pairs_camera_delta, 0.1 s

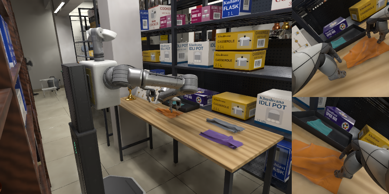R 239 107 1547, 2 93 37, 84 -22 50, 28, tips 13 19 134, 17 79 136, 7 47 80, -11 44 72. L 54 29 1655, 13 98 17, -84 20 -51, 19, tips 14 -26 134, 17 -76 136, 7 -47 80, -11 -43 72. Base. Camera 597, -6 -96 -28

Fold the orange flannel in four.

R: position x=-2 y=+0 z=-3 grip=-6 thumb thumb_x=+0 thumb_y=+2 thumb_z=+0 index index_x=-1 index_y=-3 index_z=+0 ring ring_x=+0 ring_y=+0 ring_z=+0 | L: position x=+0 y=+0 z=+0 grip=-1 thumb thumb_x=+0 thumb_y=+0 thumb_z=+0 index index_x=+0 index_y=+0 index_z=+0 middle middle_x=+0 middle_y=+0 middle_z=+0 ring ring_x=+0 ring_y=+0 ring_z=-1 | base forward=+0 left=+0 turn_left=+0.0
